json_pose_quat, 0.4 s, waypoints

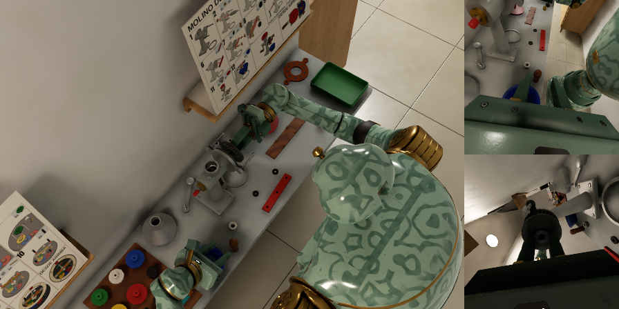R 516 -82 949, 0 100 0, -17 0 -98, 26. L 366 183 934, -1 -79 -61, -100 1 0, 39. Base. Camera -12 465 2315, 34 -34 -88, -79 -61 -7
{"right": {"position": [0.516, -0.082, 0.949], "rotation": [0.705, -0.704, 0.061, 0.062], "gripper": 0.026}, "left": {"position": [0.366, 0.183, 0.934], "rotation": [0.313, 0.633, -0.636, 0.310], "gripper": 0.039}, "base": [0.000, 0.000, 0.000]}

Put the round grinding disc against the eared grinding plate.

{"right": {"position": [0.516, -0.070, 0.949], "rotation": [0.705, -0.704, 0.067, 0.058], "gripper": 0.000}}
